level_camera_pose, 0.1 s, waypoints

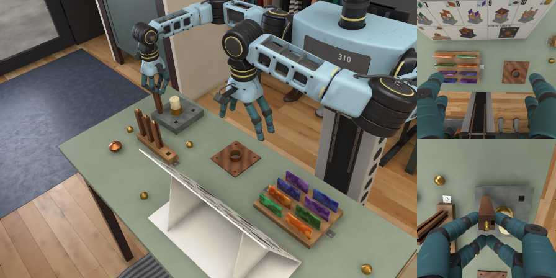R -259 744 1102, 0 100 0, 70 0 72, 14, tips 19 -15 131, 19 15 131, -19 5 130, -19 -5 130. L 38 581 692, 0 100 0, -67 0 74, 112, tips 19 66 131, 19 -66 131, -19 -66 131, -19 66 131. Base. Camera 895, -6 67 74, 100 10 0
R435686525500600500570500572014t500500500i500500500m500500500r500500500 L510645423500600500433500574112t500500500i500500500m500500500r500500500 B500500500

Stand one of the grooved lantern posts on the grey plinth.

R435689526500600500571500571001t500513495i500480490m500482490r500518490
